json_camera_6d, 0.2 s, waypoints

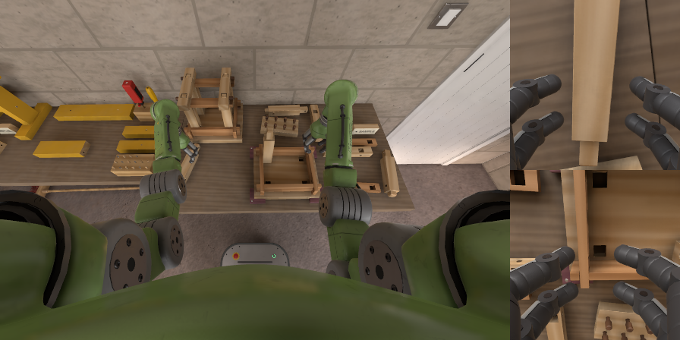R 239 -92 740, 0 46 89, -100 2 -2, 32, tips 18 -24 147, 18 24 146, -18 24 147, -18 -24 147. L -326 -64 865, -3 56 82, -97 -20 10, 57, tips 19 36 146, 18 -36 146, -18 -36 146, -18 36 146. Base. Head 0 63. Camera 819, 0 -45 -89
{"right": {"position": [0.239, -0.092, 0.740], "rotation": [0.025, 0.887, -0.460, -1.000, 0.021, -0.015], "gripper": 0.032, "thumb": [0.018, -0.024, 0.147], "index": [0.018, 0.024, 0.146], "middle": [-0.018, 0.024, 0.147], "ring": [-0.018, -0.024, 0.147]}, "left": {"position": [-0.326, -0.064, 0.865], "rotation": [-0.226, 0.800, -0.556, -0.974, -0.204, 0.102], "gripper": 0.057, "thumb": [0.019, 0.036, 0.146], "index": [0.018, -0.036, 0.146], "middle": [-0.018, -0.036, 0.146], "ring": [-0.018, 0.036, 0.146]}, "base": [0.000, 0.000, 0.000], "head": [0.000, 1.100]}

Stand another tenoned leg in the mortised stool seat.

{"right": {"position": [0.239, -0.092, 0.740], "rotation": [0.025, 0.888, -0.460, -1.000, 0.021, -0.015], "gripper": 0.032, "thumb": [0.018, -0.024, 0.147], "index": [0.018, 0.024, 0.147], "middle": [-0.018, 0.024, 0.147], "ring": [-0.018, -0.024, 0.147]}, "left": {"position": [-0.323, -0.053, 0.884], "rotation": [-0.257, 0.792, -0.554, -0.966, -0.231, 0.117], "gripper": 0.057, "thumb": [0.019, 0.036, 0.146], "index": [0.018, -0.037, 0.146], "middle": [-0.018, -0.037, 0.146], "ring": [-0.018, 0.037, 0.146]}, "base": [0.000, 0.000, 0.000], "head": [0.000, 1.100]}
